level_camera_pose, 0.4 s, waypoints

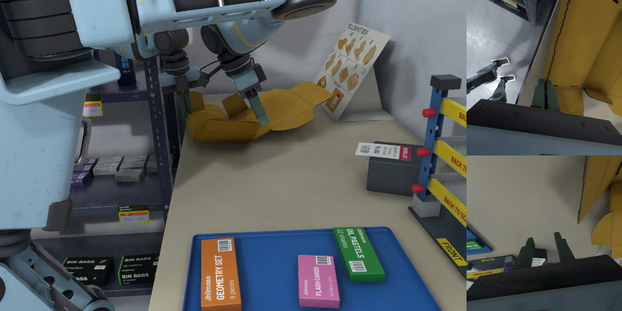R 52 304 924, 38 92 6, -13 0 99, 40. L -146 354 1132, 11 99 3, 97 -11 22, 3. Base. Camera 454, -2 40 92, 100 5 0
R513576481538592506487500599040 L464589533511599503597489522003 B500500500

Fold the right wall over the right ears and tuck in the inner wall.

L461598515534594508592466518000
